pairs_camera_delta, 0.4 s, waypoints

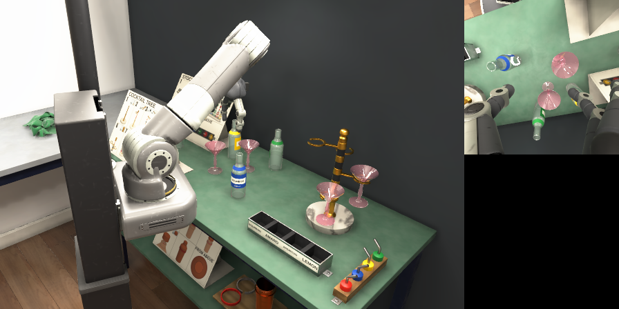R -2 -133 1578, -5 91 41, -44 -39 81, 106, tips 0 -66 176, 30 124 157, 0 64 178, -30 125 157. Base. Camera 879, 3 -88 -47

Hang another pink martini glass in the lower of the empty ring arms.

position x=-61 y=+22 z=+62 rotation rx=+2.1 ry=-10.7 rz=-8.0 grip=+1 thumb thumb_x=+0 thumb_y=-1 thumb_z=+0 index index_x=+0 index_y=+0 index_z=+0 middle middle_x=+0 middle_y=+0 middle_z=+0 ring ring_x=+0 ring_y=+0 ring_z=+0 | base forward=+0 left=+0 turn_left=+0.1
